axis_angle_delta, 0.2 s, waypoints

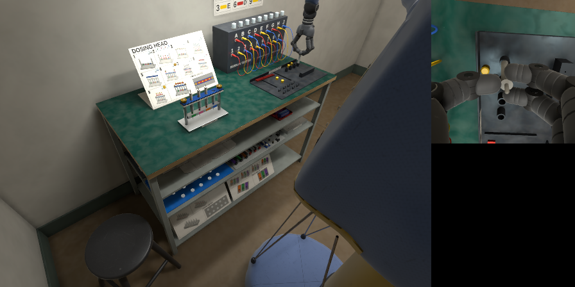R 743 -823 887, -1 0 -100, -100 5 1, 2, tips 0 -14 157, 15 10 159, -15 11 159. Base. Camera 26 554 1474, 54 -49 -68, -67 -74 -1

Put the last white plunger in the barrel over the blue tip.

position: 0.0 0.1 1.5; gripper: 0.0; thumb: 0.0 0.2 -0.1; index: 0.0 -0.2 0.0; middle: 0.0 -0.2 0.0
base: 0.0 0.0 0.0
